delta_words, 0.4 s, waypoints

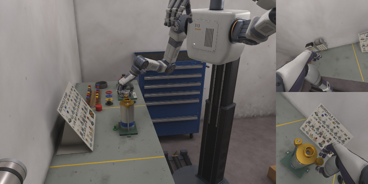R -81 580 1332, 0 100 0, -96 0 -29, 35, tips 16 22 125, 24 71 125, 7 71 125, -10 40 66, -22 40 59. L 147 93 870, 0 100 0, 79 0 61, 96, tips 15 12 123, 21 -106 124, 4 -106 125, -13 -107 122, -28 -104 102. Base. Camera 1589, 0 39 92, 100 1 0

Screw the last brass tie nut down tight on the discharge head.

R up 1 ccw 51t500499499i499500500m500500500r500500499l501499501 L away 1 B500500500
